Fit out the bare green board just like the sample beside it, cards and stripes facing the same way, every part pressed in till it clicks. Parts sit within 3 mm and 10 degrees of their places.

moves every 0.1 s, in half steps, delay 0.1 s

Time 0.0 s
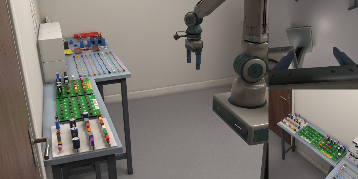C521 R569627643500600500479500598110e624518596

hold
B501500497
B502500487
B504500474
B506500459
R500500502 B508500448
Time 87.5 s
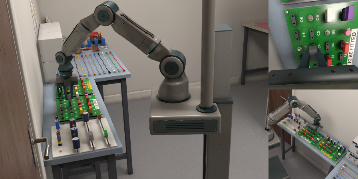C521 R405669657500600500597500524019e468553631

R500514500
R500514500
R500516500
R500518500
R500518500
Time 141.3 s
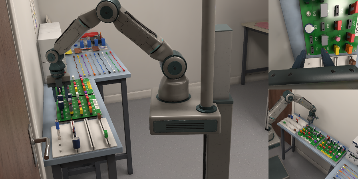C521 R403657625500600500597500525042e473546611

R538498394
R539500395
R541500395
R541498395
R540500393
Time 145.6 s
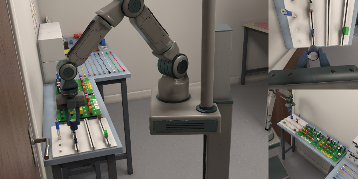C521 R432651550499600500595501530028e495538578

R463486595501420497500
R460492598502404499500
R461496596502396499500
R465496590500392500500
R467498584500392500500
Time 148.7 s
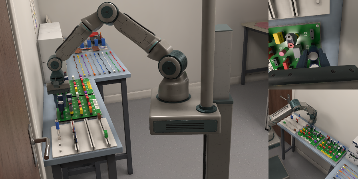C521 R400668631500600500403500475028e470556641

R500522500
R500524500
hold
hold
R502506499
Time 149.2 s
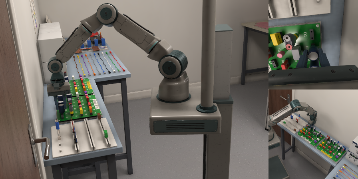C521 R400670631499600500403499475028e469557641

R502496499
hold
R502494499
hold
hold
R500494500500500500510
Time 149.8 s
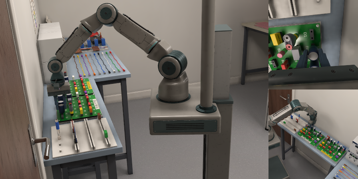C521 R400670631499600500403499475028e469557641

R500494500500500500509
hold
R500500500
R500488500
R502466499
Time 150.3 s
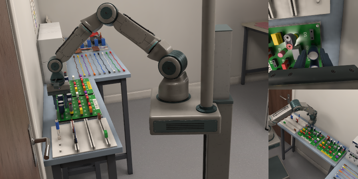C521 R400670631499600500403499475037e469557641

R505446491
R512438477
R522442451
R536456423
R547472403
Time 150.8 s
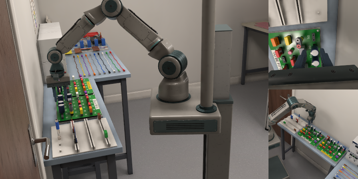C521 R403656624499600500403499475037e475549638

R550484395
R551494392
R551500392
R550506395499498498500
R548512400
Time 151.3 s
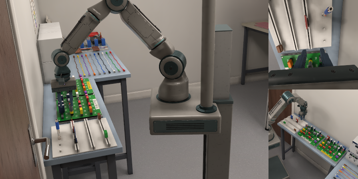C521 R416654597499600500403499475037e480541625

R539520420
R525528447
R512526473
R504516489
R501506497
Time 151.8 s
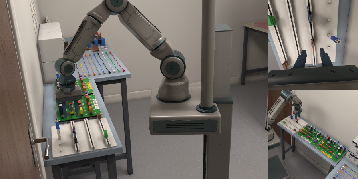C521 R423659582500600500403500475037e479541616

hold
hold
hold
hold
R501510497500500500487
R500522496
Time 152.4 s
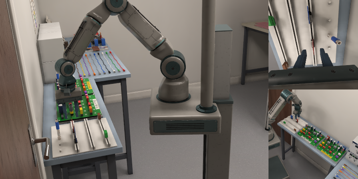C521 R423660582500600500403500475036e479541616

R500534496
R499536498
R500530500
R500518500
R500508500
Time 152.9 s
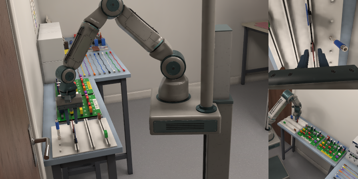C521 R423667581500600500403500475024e475545615

hold
hold
R501500502500500500476
hold
R500500500
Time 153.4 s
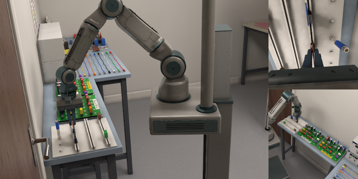C521 R424668581500600500403500475001e474545614

hold
R500496500
R501480502
R498460505
R485444526
R471438552
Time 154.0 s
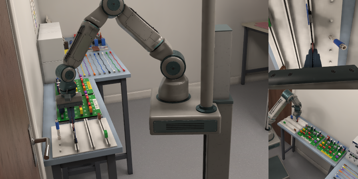C521 R423664581500600500403500475001e476543615

R458450578
R451466592500502500500
R447486598
R446498600
R449508597
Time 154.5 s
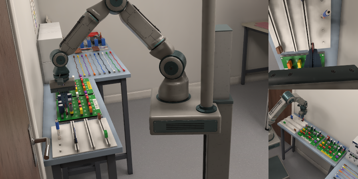C521 R413653600500600500403500475001e479542626

R454516588
R466524561
R480528535
R492520512
R497510503
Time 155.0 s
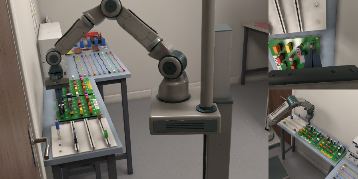C521 R402658619500600500403500475001e474549635

hold
hold
hold
R501508502
R501516502
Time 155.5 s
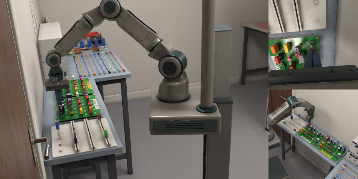C521 R402659620500600500403500475001e473550635

R501520502
R500516500
R500514500
R500514500
R500516500
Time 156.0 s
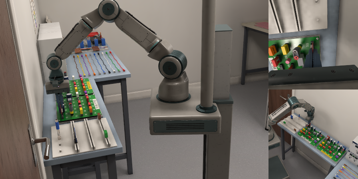C521 R402664620500600500403500475001e471552635

R500520500
R500522500
R500524500
R500522500
R500516500
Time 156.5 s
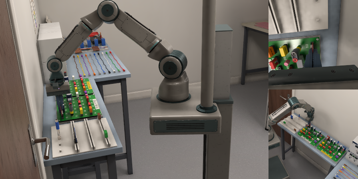C521 R402666620500600500403500475001e470553635

R500508500
R500498500
R500496500
hold
hold
R500496500500500500523
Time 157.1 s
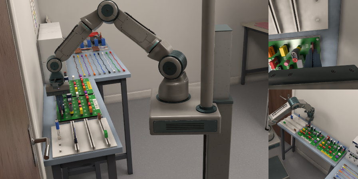C521 R402666620500600500403500475001e470553635

hold
hold
hold
R500490500
R502468499
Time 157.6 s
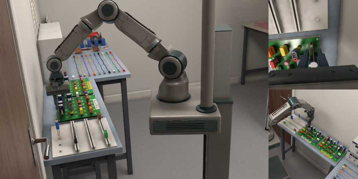C521 R402665620500600500403500475024e470553635

R507454486
R518454461
R530464434
R540474412
R546484401
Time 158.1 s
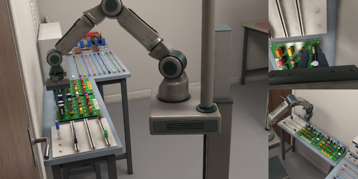C521 R405656613500600500403500475024e475546632

R546490397
R546494397
R548498396
R549502398
R549504398
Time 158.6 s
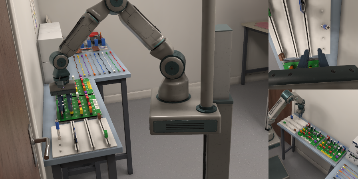C521 R417653586500600500403500475024e479541619

R545508399
R543510404
R536518423
R524526450
R512524473
